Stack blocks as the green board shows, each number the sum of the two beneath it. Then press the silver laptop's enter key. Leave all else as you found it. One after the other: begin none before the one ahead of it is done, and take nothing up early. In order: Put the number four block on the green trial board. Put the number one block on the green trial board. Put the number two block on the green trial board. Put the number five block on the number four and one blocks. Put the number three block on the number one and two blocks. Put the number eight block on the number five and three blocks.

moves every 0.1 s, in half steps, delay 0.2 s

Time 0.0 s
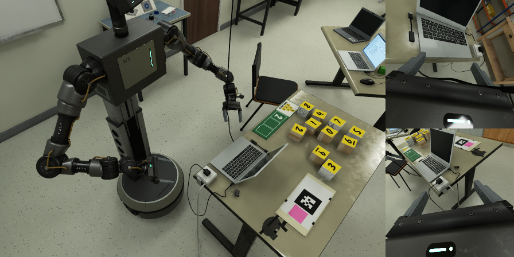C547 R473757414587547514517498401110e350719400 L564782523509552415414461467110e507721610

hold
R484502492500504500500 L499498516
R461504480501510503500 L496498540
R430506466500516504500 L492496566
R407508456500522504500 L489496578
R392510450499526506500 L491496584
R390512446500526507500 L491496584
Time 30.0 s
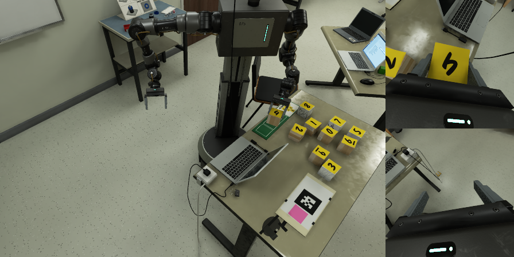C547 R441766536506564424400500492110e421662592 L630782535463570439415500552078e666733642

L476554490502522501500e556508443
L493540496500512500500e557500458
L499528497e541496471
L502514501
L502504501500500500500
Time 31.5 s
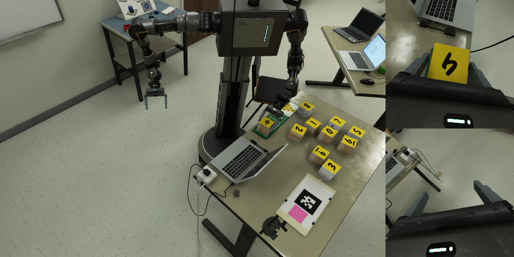C547 R441766536506564424400500492110e421662592 L620799532449569449429500571102e677737625

L500496500
L500474500
L502444501
L504414500
L514398500
L542410500
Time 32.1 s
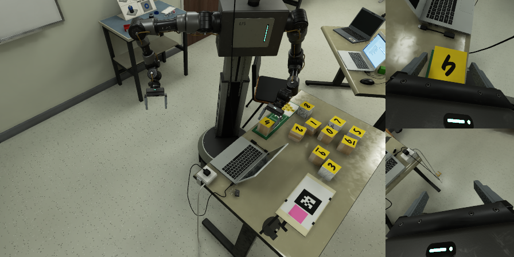C547 R441766536506564424400500492110e421662592 L620794532449570449429500571102e679736626

L574434501500502500489
L599472503500504500500e596444494
L613502504501506503500e581442503
L616518506e569442507
L617522504500504500500e562442506
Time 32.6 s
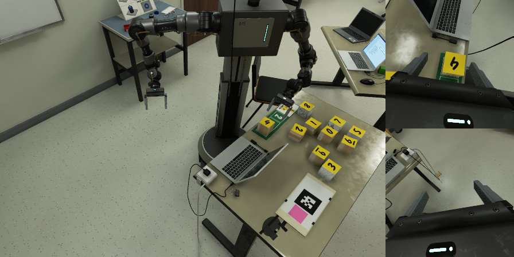C547 R441767536506564424400500492110e421662592 L633775532449570450430501572093e698727623

L614522505498504499500e556446502
L616522503500504500500e549450497
L617522504500504500500e542456493
L616522503500504500500
L616522503500504500500
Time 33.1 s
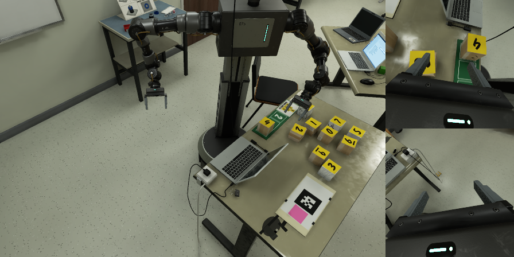C547 R441766536506564424400500492110e421662592 L661780533446569452433500574091e713713624

L616522503
L610520505501504498500
L597518503
L576514502
L550510503500502500500
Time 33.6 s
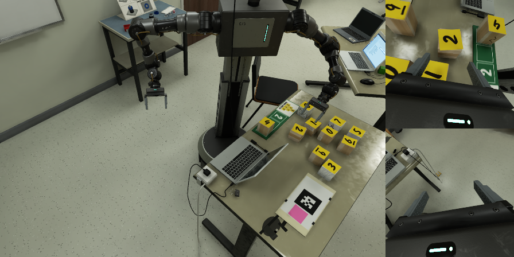C547 R441766536506564424400500492110e421662592 L690785534445569454436500576091e722704619

L525506501
L510502499
hold
hold
L489520491e496510488
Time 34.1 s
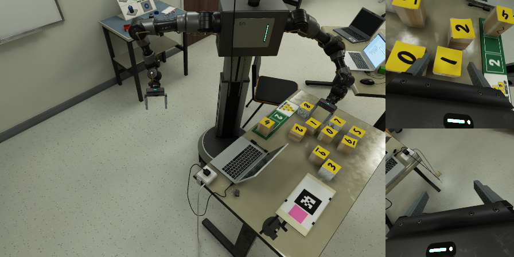C547 R441766536506564424400500492110e421662592 L702788535444569454437500578091e725701614

L477544481e494520472
L469560474e490528459
L469560474e490526456
L476550478e491520461
L482536487e494514472
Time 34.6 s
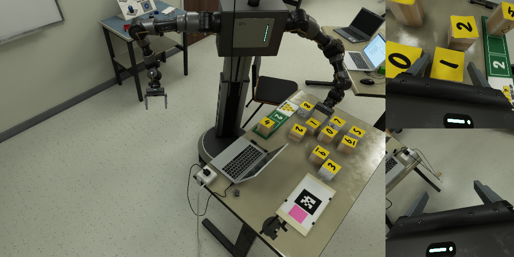C547 R441766536506564424400500492110e421662591 L698795532444569455437500578091e724705609

L492518495e497506486
hold
hold
L500500500500500500481
hold
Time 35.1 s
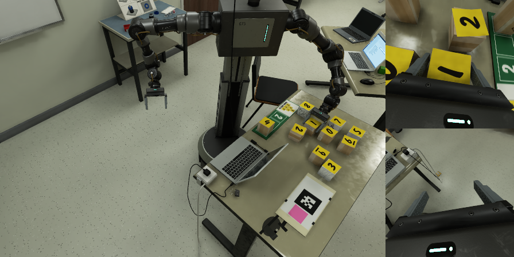C547 R441766536506564424400500492110e421662592 L694803529444569455437500578091e722708603

hold
hold
L500496500
L500478500
L501460498
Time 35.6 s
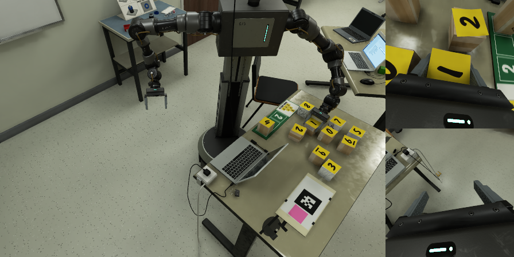C547 R441766536506564424400500492110e421662592 L694803529444569454437500578078e722708603

L503454499
L500460500
L499474502
hold
hold
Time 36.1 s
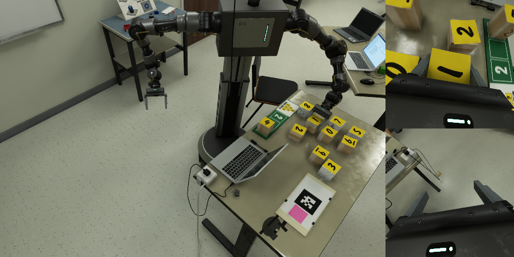C547 R441766536506564424400500492110e421662592 L694794528444569455437500578078e726703606

hold
L497474501
L492448505
L475424510
L450422521500498500500
L425436529500496500500e508464545
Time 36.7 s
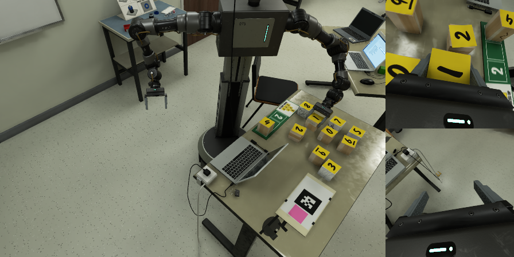C547 R441766536506564424400500492110e421662592 L694789529444569455437500577078e728698608

L409460537500494500500e492494547
L400482539e481518545
L398494540499496502500e474532542
L396500542499496502500e466540543
L396502542500494500500
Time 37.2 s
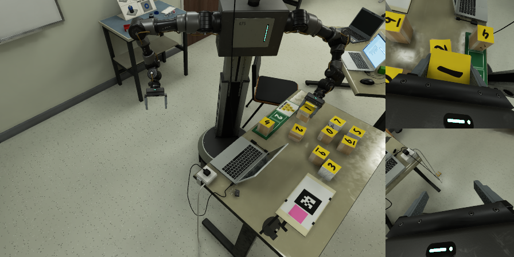C547 R441766536506564424400500492110e421662592 L676776536446570453434500575078e729692618

L396510539500494500500
L397522533
L405540524500496500500
L414558513500496500500
L430574503
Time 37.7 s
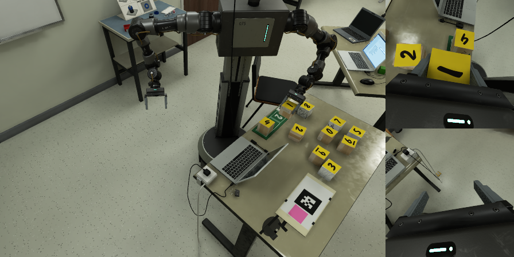C547 R441766536506564424400500492110e421662592 L650778545448569450431500572078e718705628

L448580493
L469568490
L482552491
L493536496
L498526499
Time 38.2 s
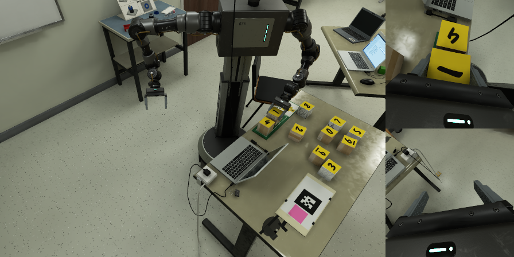C547 R441766536506564424400500492110e421662592 L634795546449569449430500571078e700722631

hold
L502504501
hold
hold
L500502500500498500524
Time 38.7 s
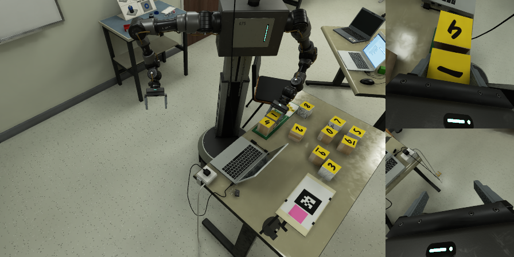C547 R441766536506564424400500492110e421662592 L633801545449569449430500571078e697725629

hold
hold
hold
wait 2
L501484498
L501458498
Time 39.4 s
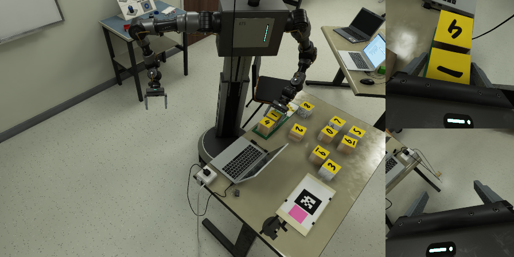C547 R441766536506564424400500492110e421662592 L633801545449569449429500571102e697725630

L503426499
L506400499e542464507
L528402489e555456494
L560428476500498500500e569448477
L590464462500496500500e572444464
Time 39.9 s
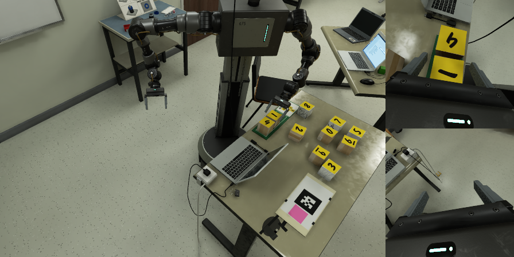C547 R441766536506564424400500492110e421662592 L633788545449569449429500570102e702720631

L603500456500496500500e558454463
L608522454500496500500e543466465
L607530456500496500500
L607528456500496500500
L601526459500496500500
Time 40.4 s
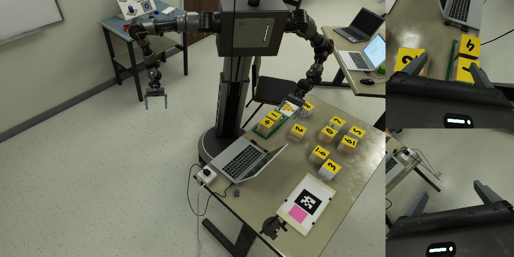C547 R441766536506564424400500492110e421662592 L654781536451569448427500569102e717709624

L585524466500496500500
L562518475
L537510485
hold
hold
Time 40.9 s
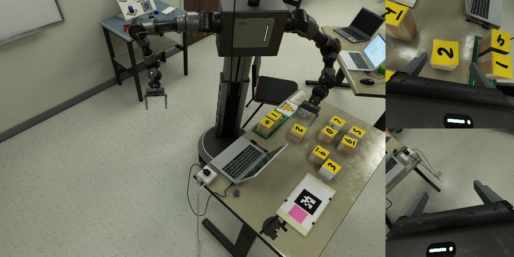C547 R441766536506564424400500492110e421662592 L676787527452569446425500566102e722705616

hold
hold
L495522492
L488544485
L480562478
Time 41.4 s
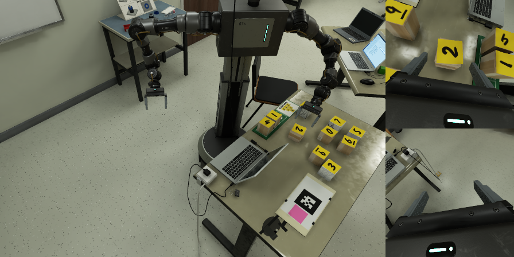C547 R441766536506564424400500492110e421662592 L678787526452569446425500566102e723705615

L479566477
L479566477
L480562478
L486548482
L489534488
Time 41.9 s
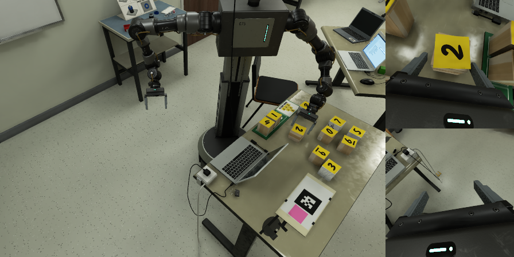C547 R441766536506564424400500492110e421662592 L674802522452569446425500566102e715716610

L494516494
hold
hold
L502500501500500500470
hold
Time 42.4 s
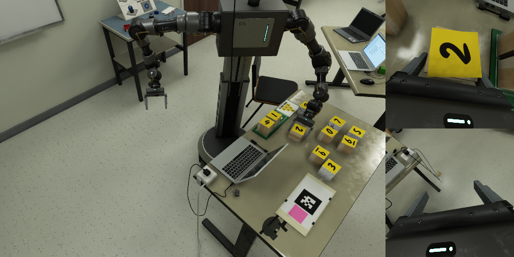C547 R441766536506564424400500492110e421662592 L671809519452569446425500566102e710722605

L500500500
hold
hold
hold
L500496500
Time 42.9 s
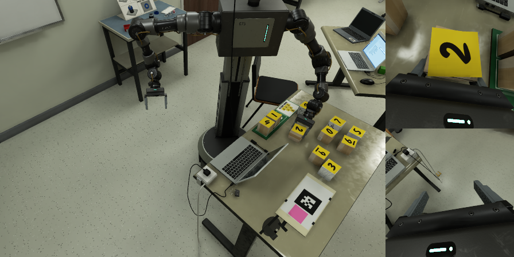C547 R441766536506564424400500492110e421662592 L671809519452569446425500566078e710722605

L500480500e504494512
L500460500
L500452500
L502458501
L500476500
L500490500
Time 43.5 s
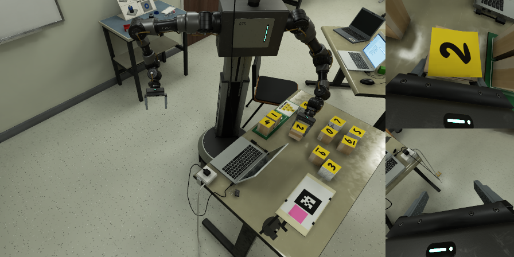C547 R441766536506564424400500492110e421662591 L671803519452570446425500566078e713719608

hold
hold
hold
L501474503
L498448511
L494424529
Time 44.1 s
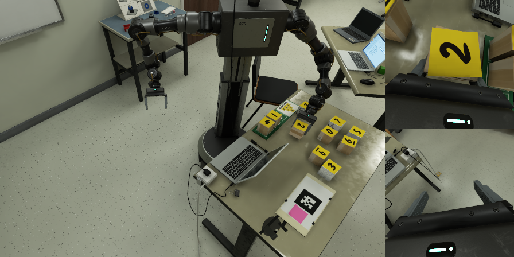C547 R441766536506564424400500492110e421662591 L671800519452569446425500566078e714718608

L488422554
L481436580500502500500e527440564
L477460598499504502500
L475484609499506502500
L476496610
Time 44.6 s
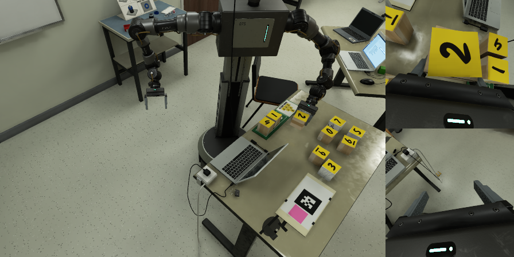C547 R441766536506564424400500492110e421662592 L670785528452570447425500567078e721706617

L474506606500504500500
L471516604500504500500
L467538595500504500500
L464560581
L464580551500502500500
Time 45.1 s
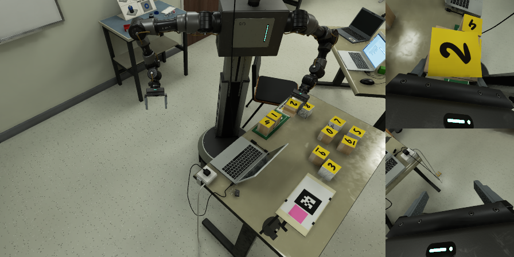C547 R441766536506564424400500492110e421662592 L663784555450569448428500570078e720696635

L467586522500502500500
L477574502
L486556496e468546492
L493538496e478530494
L497526498e484520495
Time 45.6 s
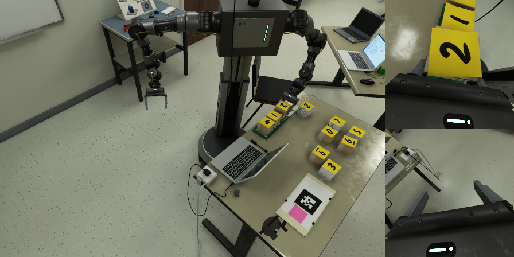C547 R441766536506564424400500492110e421662592 L655802566449569449429500571078e709707641

L502512501
hold
hold
L500500500
hold
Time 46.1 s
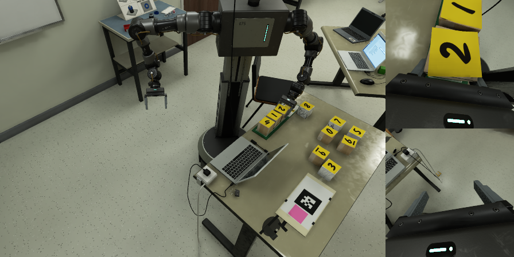C547 R441766536506564424400500492110e421662592 L654808566449569449429500571078e705712640

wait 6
L500500500500500500524
hold
hold
hold
hold
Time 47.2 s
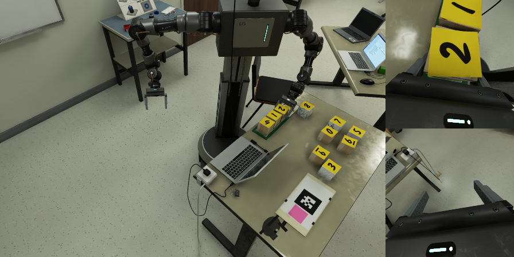C547 R441766536506564424400500492110e421662592 L654808566449569449429500571096e705712640

L500484500
L500458500
L503428499
L506404499500498500500
L525400487500490500500
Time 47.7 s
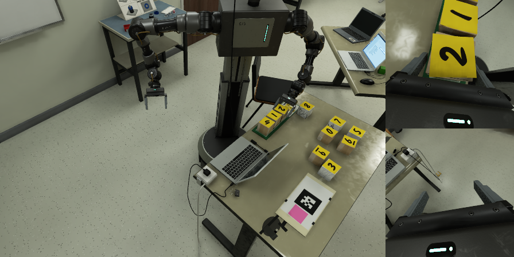C547 R441766536506564424400500492110e421662592 L654802566449569449429500571102e707710641

L549412474499480502500
L576442460497470501500
L590474454497462501500
L597496450497458501500e492500514
L597504450499458502500e486510510
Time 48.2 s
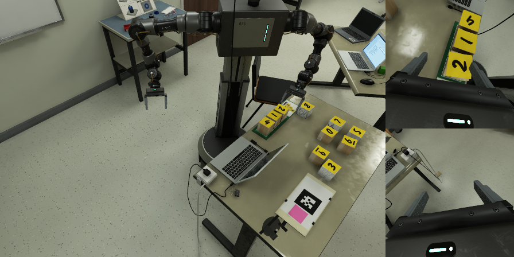C547 R441766536506564424400500492110e421662592 L665783560457569442419500559102e716694643

L599506451497460501500
L598506452497460501500
L598506452498460499500
L598504452498460499500
L599504453498458499500
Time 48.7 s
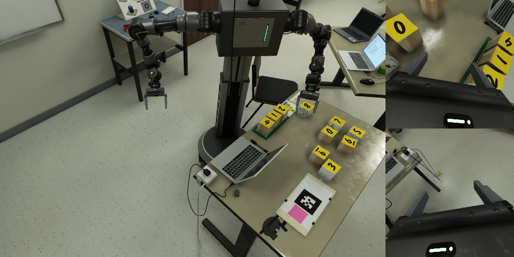C547 R441766536506564424400500492110e421662592 L689784548479568429404499528102e714696645

L598506455498458499500
L598504455498460499500
L598504455498460499500
L597504457498460499500
L597506457498460499500
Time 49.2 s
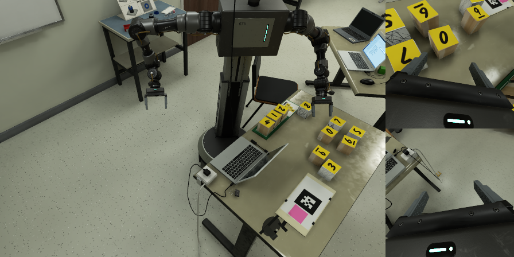C547 R441766536506564424400500492110e421662592 L714785537505567425400500493102e713702641

L599504458498458499500
L599504458498458499500e490542456
L597504457498460499500e491542450
L596504459500460500500e494540442
L594504462500460500500
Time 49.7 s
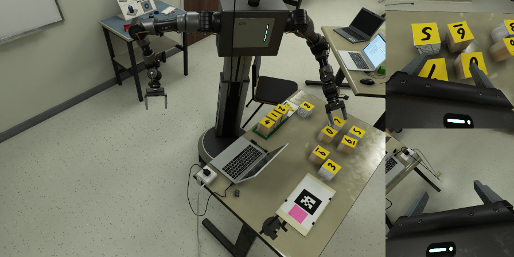C547 R441766536506564424400500492110e421662592 L739786526531565431409500459102e711711632

L588504465499464497500
L572504472499470497500
L550502479500478500500
L529500487500486500500
hold
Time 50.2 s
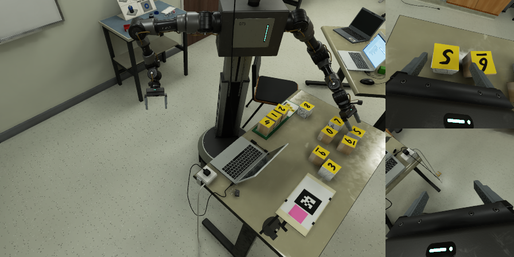C547 R441766536506564424400500492110e421662592 L760787517550565443425500434102e710719617

hold
hold
L500500500
L504506498
L513524487
L522544476
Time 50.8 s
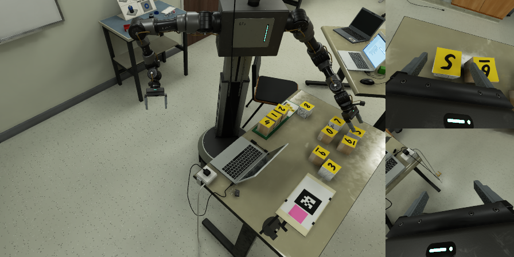C547 R441766536506564424400500492110e421662592 L762787516553565445428500431102e710720614

L529558469
L529558469
L522550476
L514534485
L506518494
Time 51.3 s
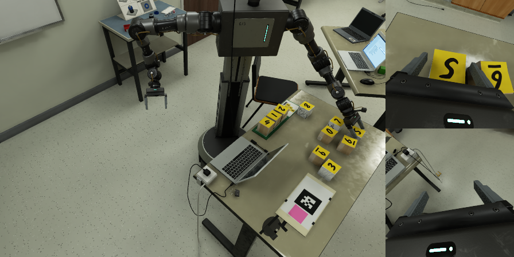C547 R441766536506564424400500492110e421662592 L768798510553564445428500431102e708724602

hold
hold
L500500500500500500470
hold
hold
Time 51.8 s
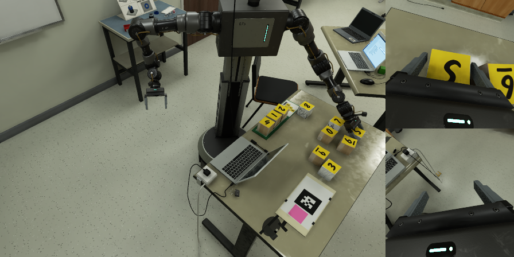C547 R441766536506564424400500492110e421662592 L770802508553564445428500431102e707725595

hold
hold
hold
L500494500
L500476500
L502456501e511490528
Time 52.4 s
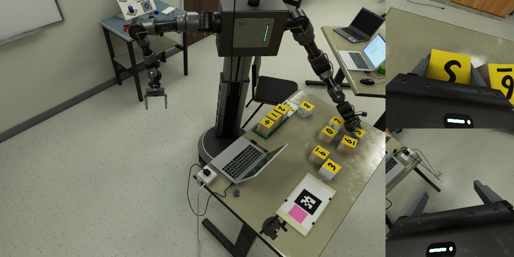C547 R441766536506564424400500492110e421662592 L770802508553564445428500431078e707725595

L502452501
L500460500
L498476499
hold
hold
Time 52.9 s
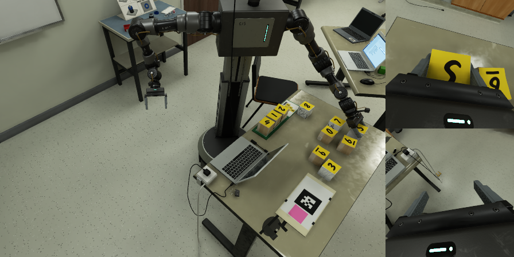C547 R441766536506564424400500492110e421662592 L770794508553565444428500431078e709723601

hold
L500494500
L497470501
L489444503500504500500
L465422507500512500500
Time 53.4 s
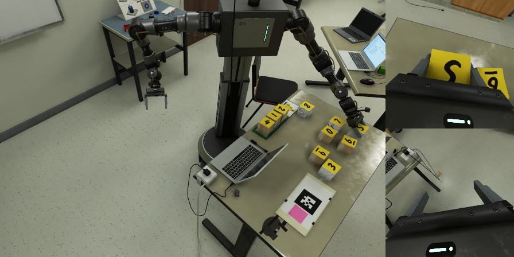C547 R441766536506564424400500492110e421662592 L770793508553565445428500431078e710723601

L439420511500520500500e522464568
L411436515500528500500e512468571
L390462519500534500500e504474569
L377484520500538500500e499478563
L374494521500540500500e494482555
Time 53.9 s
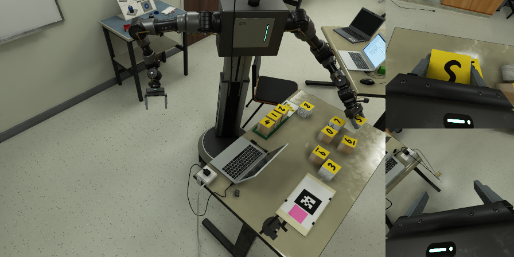C547 R441766536506564424400500492110e421662592 L756776511544565438418500442078e714716614

L376498522500540500500
L375500524500540500500
L375498524499538502500
L375498524499538502500
L372498524500540500500
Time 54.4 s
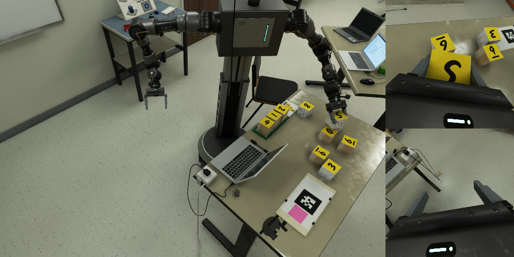C547 R441766536506564424400500492110e421662592 L725775516522564427404501472078e713711628

L375496524500540500500e492496521
L374496525502540501500
L373498527501540503500
L375496526500538500500
L375496526500538500500
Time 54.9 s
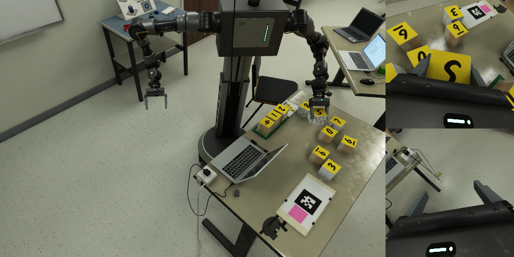C547 R441766536506564424400500492110e421662592 L694774522496565424400500505078e711709634

L377496527500538500500
L377498527499540502500
L376498529499540502500
L376496529500540500500
L377494527500538500500
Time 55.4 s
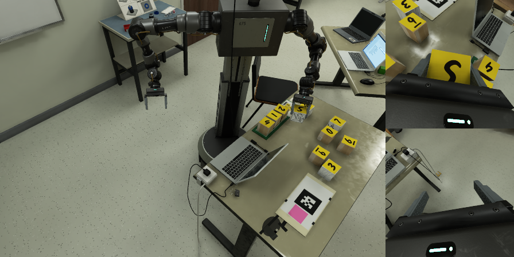C547 R441766536506564424400500492110e421662592 L663773529472564429407500537078e709711635

L379496528502538501500
L382504528502536501500
L391512524500534500500
L422526513500524500500
L454536502
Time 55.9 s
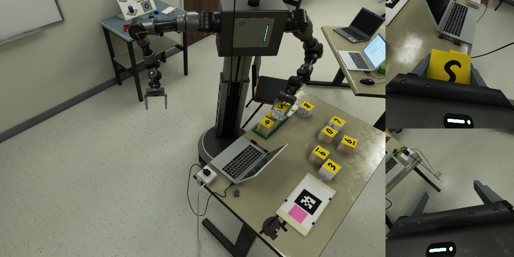C547 R441766536506564424400500492110e421662592 L633773536451565442424500565078e705719629

L483538497502504501500
L495530497e481514500
L501516498
hold
hold
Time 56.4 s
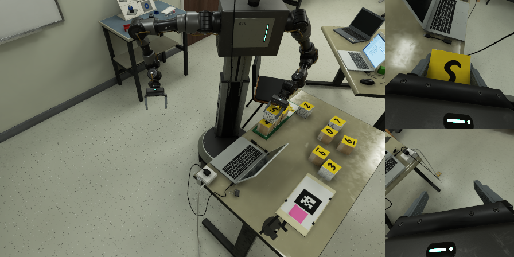C547 R441766536506564424400500492110e421662592 L624781536446564446429500571078e698726626

hold
L502500501500500500524
hold
hold
L500500500
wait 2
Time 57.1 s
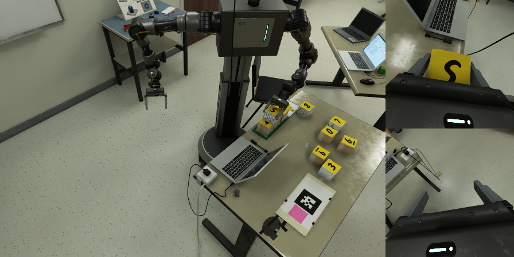C547 R441766536506564424400500492110e421662592 L624781536446564446429500571093e697726626

L500484500
L500458500
L504426498
L506400494500498500500
L518402476500488500500
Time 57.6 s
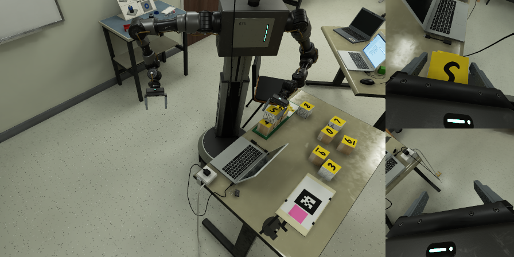C547 R441766536506564424400500492110e421662592 L624778536446565446429500571102e699725626

L537430448500476500500
L555468426500466500500
L564502415500460500500
L567524415501458498500
L568530413501456498500
